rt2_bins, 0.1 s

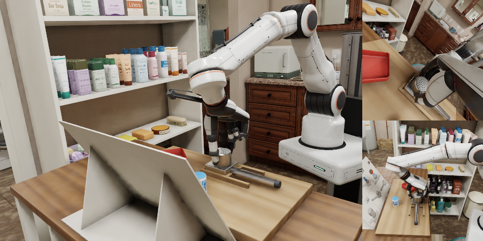R 550 52 90, 1 0 -100, -81 -59 -1, 57, tips 22 27 177, 34 105 178, 9 106 178, -14 57 94, -30 56 85. Base. Camera 982 779 446, -37 -88 -28, -91 40 -6

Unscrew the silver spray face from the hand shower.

0 128 128 128 128 128 128 155 127 129 128 128 128 129 128 128 128 128 128 128 128 128 128 128 128 128
